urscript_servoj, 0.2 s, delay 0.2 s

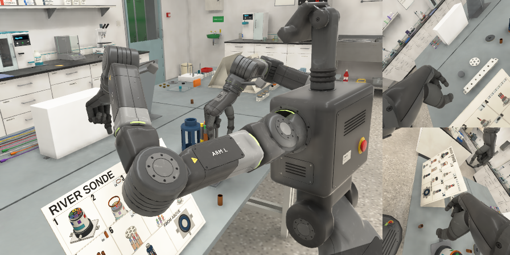R joints 104 10 -76 119 84 -69 39, 269 133 259, 0 0 -100, 26 97 0, 35, tips 15 10 125, 15 76 126, 6 44 74, -10 40 66, -22 39 60. L joints 141 89 -101 112 90 -90 22, 383 440 331, 0 0 -100, -100 0 0, 9, tips 15 -30 124, 15 -65 125, 6 -43 74, -10 -40 66, -22 -39 60. Torso joints 262. Base. Camera -345 830 626, 69 -64 -34, -69 -72 -3
servoj([1.8125, 0.1666, -1.3185, 2.0708, 1.4707, -1.2111, 0.6799]) # right
rq_move(162) # right
set_thumb([0.015, 0.010, 0.125]) # right
set_index([0.015, 0.076, 0.126]) # right
set_middle([0.006, 0.044, 0.074]) # right
set_ring([-0.010, 0.040, 0.066]) # right
set_little([-0.022, 0.039, 0.060]) # right
servoj([2.4689, 1.5536, -1.7574, 1.9481, 1.5745, -1.5724, 0.3926]) # left
rq_move(230) # left
set_thumb([0.015, -0.030, 0.124]) # left
set_index([0.015, -0.065, 0.125]) # left
set_middle([0.006, -0.043, 0.074]) # left
set_ring([-0.010, -0.040, 0.066]) # left
set_little([-0.022, -0.039, 0.060]) # left
set_torso([0.262])
set_base([0.000, 0.000, 0.0000])

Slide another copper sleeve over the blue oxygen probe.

servoj([1.6350, 0.1771, -1.5377, 2.1429, 1.1640, -1.0983, 0.7536]) # right
rq_move(210) # right
set_thumb([0.015, 0.026, 0.125]) # right
set_index([0.015, 0.068, 0.126]) # right
set_little([-0.021, 0.039, 0.060]) # right
servoj([2.4698, 1.5531, -1.7565, 1.9474, 1.5750, -1.5737, 0.3925]) # left
set_thumb([0.016, -0.030, 0.124]) # left
set_middle([0.006, -0.044, 0.074]) # left
set_little([-0.021, -0.039, 0.060]) # left
set_base([0.000, 0.000, -0.0003])
